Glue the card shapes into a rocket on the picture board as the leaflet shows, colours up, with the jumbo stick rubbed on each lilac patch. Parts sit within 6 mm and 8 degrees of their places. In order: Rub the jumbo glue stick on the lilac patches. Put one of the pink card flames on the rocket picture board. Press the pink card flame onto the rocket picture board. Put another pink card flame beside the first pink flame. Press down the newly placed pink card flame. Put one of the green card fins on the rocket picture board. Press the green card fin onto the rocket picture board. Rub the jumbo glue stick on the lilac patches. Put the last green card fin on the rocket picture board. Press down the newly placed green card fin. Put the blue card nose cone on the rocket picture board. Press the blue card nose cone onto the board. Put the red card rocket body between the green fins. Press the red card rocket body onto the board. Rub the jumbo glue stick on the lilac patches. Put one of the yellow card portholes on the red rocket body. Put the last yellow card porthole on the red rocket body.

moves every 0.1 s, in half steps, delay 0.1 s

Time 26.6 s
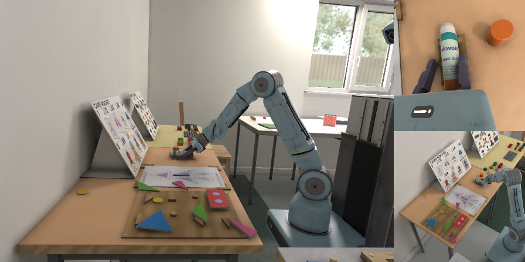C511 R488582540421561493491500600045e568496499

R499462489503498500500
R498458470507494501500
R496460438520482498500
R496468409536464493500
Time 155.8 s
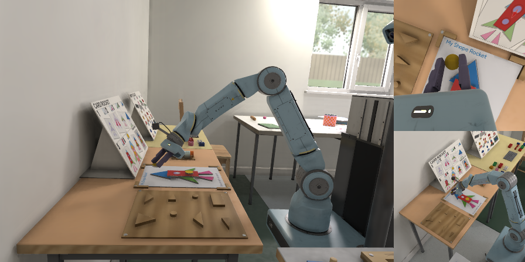C511 R469572469439565455440498580028e566495483

R571514546496480505500
R548518533497488503500
R527518521
hold
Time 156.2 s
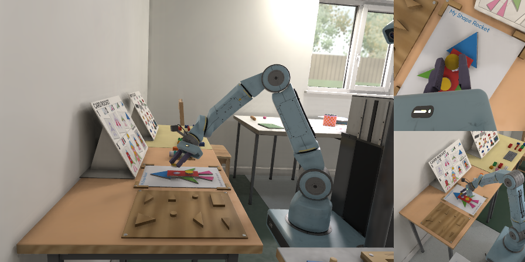C511 R482575478443562447430497571028e573492491

hold
R500500500
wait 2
R500508500
R500516500500500497500
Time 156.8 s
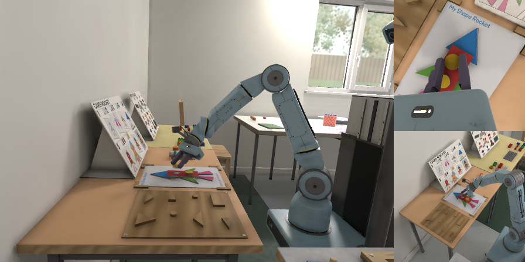C511 R483576478443562447430497571028e573492492

R502520501
R502518501
R500516500
R500514500
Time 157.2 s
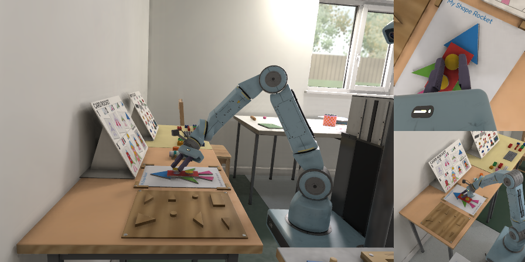C511 R483579478444563447430498571028e571493492

R500510500
R500506500
hold
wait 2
R500502500501500498526
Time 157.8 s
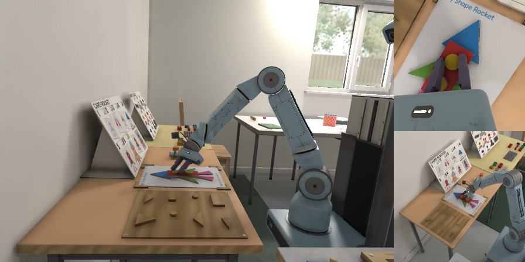C511 R483582478444563446430498571028e570494493

hold
hold
hold
hold
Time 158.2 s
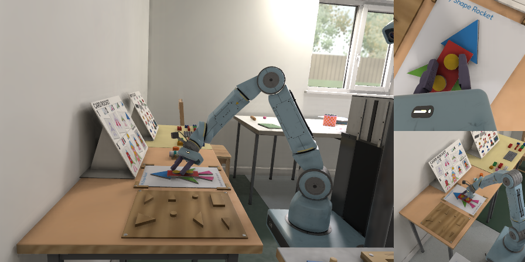C511 R483581479444563447430499572049e570494493

hold
R498496499
R498488499
R500474500
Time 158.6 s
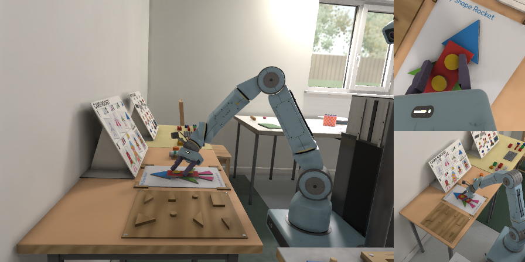C511 R483581478444564447430498571055e570494493

R502460501
R507442501
R517420501
R534402499
